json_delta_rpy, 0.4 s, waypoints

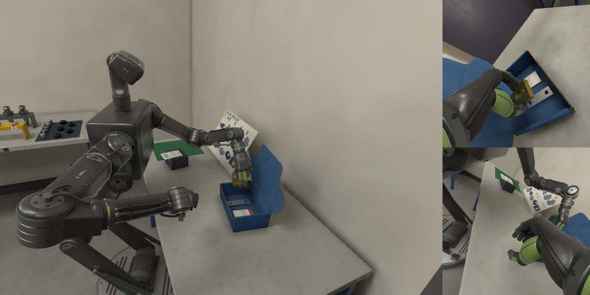R 266 -256 965, 0 17 -99, 10 98 17, 31, tips 15 24 124, 21 70 125, 4 70 125, -12 70 122, -28 72 109. L 519 -9 935, 12 0 -99, -16 99 -2, 43, tips 16 -20 125, 24 -79 125, 7 -76 125, -10 -43 56, -22 -42 51. Base. Camera 330 -910 1569, 9 89 -45, 100 -7 5

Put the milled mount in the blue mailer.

{"right": {"position": {"x": 0.1, "y": 1.4, "z": 0.3}, "rotation": {"roll": -0.1, "pitch": -0.1, "yaw": 0.0}, "grip": 0.31, "middle": {"middle_x": 0.0, "middle_y": 0.6, "middle_z": 0.0}, "ring": {"ring_x": 0.0, "ring_y": 0.2, "ring_z": 1.0}, "little": {"little_x": 0.0, "little_y": 0.3, "little_z": -0.8}}, "left": {"position": {"x": 5.0, "y": -14.4, "z": -20.0}, "rotation": {"roll": -0.4, "pitch": -0.2, "yaw": 0.5}, "grip": 0.30, "thumb": {"thumb_x": 0.0, "thumb_y": -17.0, "thumb_z": -4.0}, "index": {"index_x": -0.8, "index_y": 10.8, "index_z": -1.3}, "middle": {"middle_x": -0.3, "middle_y": 5.6, "middle_z": -1.9}, "ring": {"ring_x": 0.7, "ring_y": 0.6, "ring_z": -0.1}, "little": {"little_x": 0.7, "little_y": 0.8, "little_z": 0.5}}, "base": {"forward": 0.1, "left": -0.3, "turn_left": 0.0}}
